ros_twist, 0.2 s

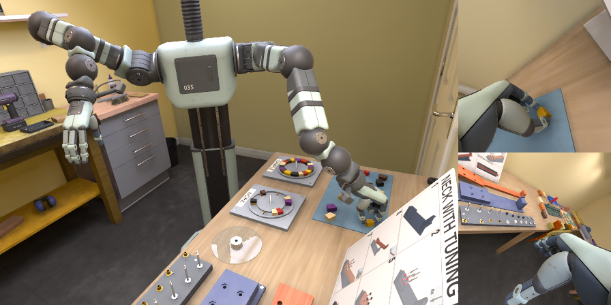R 519 -233 272, 0 0 -100, 100 0 0, 81, tips 13 -10 103, 18 89 104, 3 90 105, -11 90 102. L 550 447 17, 1 0 -100, -4 -100 0, 6, tips 13 -25 104, 13 -51 105, 6 -37 60, -8 -34 54. Base. Camera 1124 117 526, -90 -3 -43, 1 100 -9

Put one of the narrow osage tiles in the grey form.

right_twist: {linear: {x: 0.000, y: 0.000, z: 0.000}, angular: {x: 0.00, y: 0.00, z: 0.00}}
right_gripper: {position: 0.081}
right_thumb: {thumb_x: 0.000, thumb_y: 0.000, thumb_z: 0.000}
right_index: {index_x: 0.000, index_y: 0.000, index_z: 0.000}
right_middle: {middle_x: 0.000, middle_y: 0.000, middle_z: 0.000}
right_ring: {ring_x: 0.000, ring_y: 0.000, ring_z: 0.000}
left_twist: {linear: {x: 0.001, y: 0.003, z: 0.040}, angular: {x: 0.00, y: 0.00, z: 0.00}}
left_gripper: {position: 0.000}
left_thumb: {thumb_x: 0.000, thumb_y: -0.008, thumb_z: -0.002}
left_index: {index_x: 0.000, index_y: 0.000, index_z: 0.000}
left_middle: {middle_x: 0.000, middle_y: -0.001, middle_z: -0.011}
left_ring: {ring_x: 0.000, ring_y: 0.000, ring_z: -0.006}
cmd_vel: {linear: {x: 0.000, y: 0.000}, angular: {z: 0.00}}
